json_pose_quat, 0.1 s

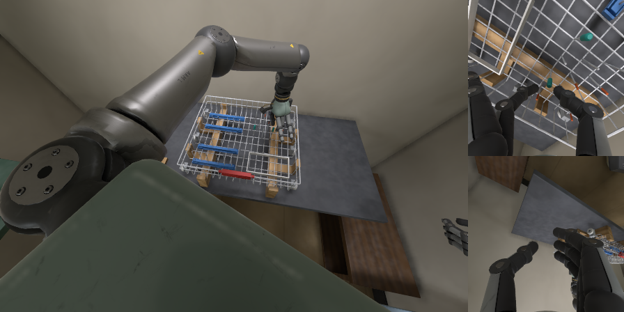R 494 -451 266, 46 45 -76, -81 57 -16, 25, tips 0 -22 145, 23 20 147, 0 21 146, -23 20 147. L 658 147 173, -7 -8 -99, 62 78 -11, 24, tips 0 21 144, 23 -102 130, 0 -20 148, -23 -102 130. Base. Camera 113 34 733, 45 29 -85, 54 -84 0
{"right": {"position": [0.494, -0.451, 0.266], "rotation": [0.331, -0.458, 0.820, 0.089], "gripper": 0.025, "thumb": [0.000, -0.022, 0.145], "index": [0.023, 0.020, 0.147], "middle": [0.000, 0.021, 0.146], "ring": [-0.023, 0.020, 0.147]}, "left": {"position": [0.658, 0.147, 0.173], "rotation": [0.017, -0.329, -0.943, 0.050], "gripper": 0.024, "thumb": [0.000, 0.021, 0.144], "index": [0.023, -0.102, 0.130], "middle": [0.000, -0.020, 0.148], "ring": [-0.023, -0.102, 0.130]}, "base": [0.000, 0.000, 0.000]}

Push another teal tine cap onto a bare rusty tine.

{"right": {"index": [0.023, 0.021, 0.146], "middle": [0.000, 0.020, 0.146], "ring": [-0.023, 0.021, 0.147]}, "left": {"position": [0.658, 0.147, 0.175], "rotation": [0.018, -0.328, -0.943, 0.050], "gripper": 0.019, "thumb": [0.000, 0.019, 0.145], "middle": [0.000, -0.017, 0.147], "ring": [-0.023, -0.103, 0.129]}}
